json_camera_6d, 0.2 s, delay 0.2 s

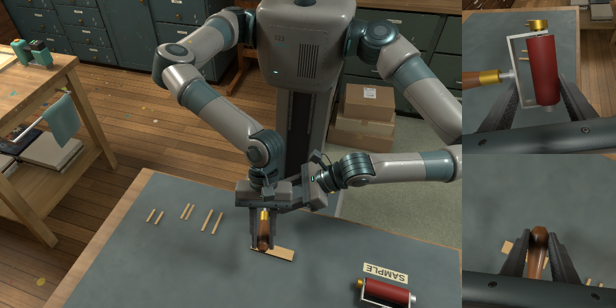R 80 221 858, 3 90 43, -99 -3 13, 31. L 109 135 977, -77 38 52, 10 -72 68, 63. Camera 915, -7 -69 -72
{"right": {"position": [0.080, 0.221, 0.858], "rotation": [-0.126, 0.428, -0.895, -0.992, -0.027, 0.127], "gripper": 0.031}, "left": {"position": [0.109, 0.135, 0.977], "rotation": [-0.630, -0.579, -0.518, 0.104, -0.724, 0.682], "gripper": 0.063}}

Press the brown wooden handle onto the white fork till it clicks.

{"right": {"position": [0.081, 0.210, 0.867], "rotation": [-0.126, 0.428, -0.895, -0.992, -0.027, 0.127], "gripper": 0.021}, "left": {"position": [0.109, 0.134, 0.976], "rotation": [-0.628, -0.580, -0.520, 0.104, -0.724, 0.682], "gripper": 0.023}}
